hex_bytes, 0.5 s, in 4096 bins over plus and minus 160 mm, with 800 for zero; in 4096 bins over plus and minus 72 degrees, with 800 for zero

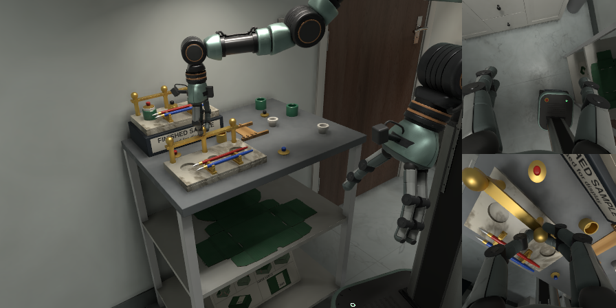R -116 430 1000, 0 100 -1, 20 1 98, 13, tips 0 -15 145, 12 14 146, -12 16 146. L 217 363 482, -40 91 -12, -30 0 96, 126, tips 0 75 145, 12 -74 147, -12 -74 147. Base. Camera 534, -3 46 89, 100 6 0

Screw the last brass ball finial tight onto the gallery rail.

8188048027FF80CD7AFF480078084380086082680086E8327FD8037FC800800800000800800800800800800800800800800800800
